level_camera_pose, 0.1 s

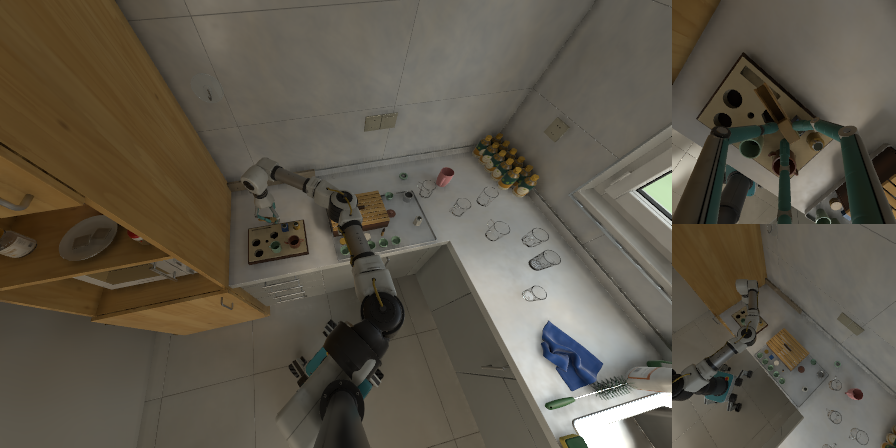R -311 939 584, 1 100 -1, 93 0 38, 23, tips 0 -16 199, 18 10 198, -14 9 199. Base. Head -46 59. Camera 1074, 0 86 51, 100 0 0
R422735396501600499593500538023t500500500i500500500m500500500 B500500500 E500500

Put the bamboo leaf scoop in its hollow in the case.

R410743396500600500582500558008t500503499i491494497m505501499
